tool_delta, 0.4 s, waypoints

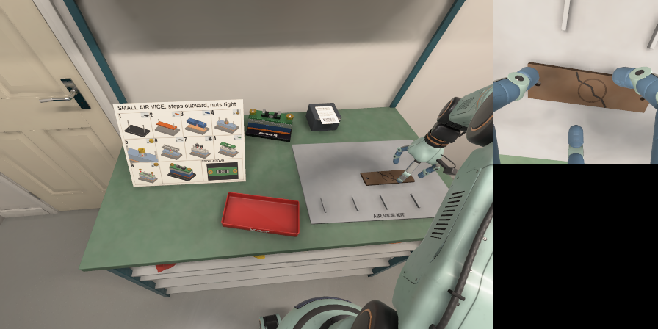R 566 627 458, -1 100 -1, -96 0 27, 83, tips 0 -49 147, 43 25 146, -43 25 146. Base. Head -5 52. Camera 700, 0 79 62, 100 0 0

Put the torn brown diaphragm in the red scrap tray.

R475482494500499459501i500500500m500500500 B500500500
